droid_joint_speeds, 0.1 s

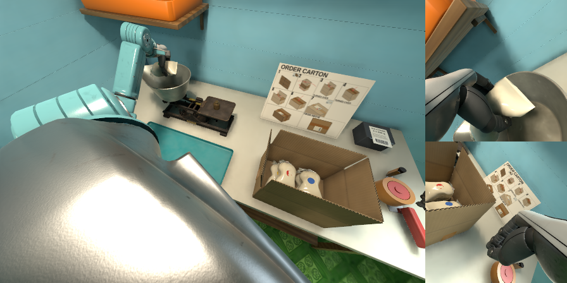R joints 57 44 -42 82 79 -72 -29, 556 -264 239, 0 0 -100, 63 78 0, 0, tips 13 39 123, 21 48 125, 4 49 125. L joints 3 45 47 100 28 -83 12, 358 687 279, 12 11 -99, -69 -71 -16, 38, tips 15 -18 124, 21 -70 125, 5 -71 126. Torso joints 396. Base. Head 49 56. Camera 88 54 641, 37 42 -83, 75 -66 0

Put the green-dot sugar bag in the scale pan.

[0.00, -0.01, 0.00, -0.01, 0.00, 0.00, 0.00, 1.00, 0.000, 0.000, 0.000, 0.000, 0.000, 0.000, 0.000, 0.000, 0.000, -0.12, -0.33, -0.15, -0.24, -0.28, 0.54, -0.01, 0.76, 0.000, 0.000, 0.000, 0.000, 0.000, 0.000, 0.000, 0.000, 0.000, 0.000, 0.000, 0.000, 0.00, 0.00, 0.00]
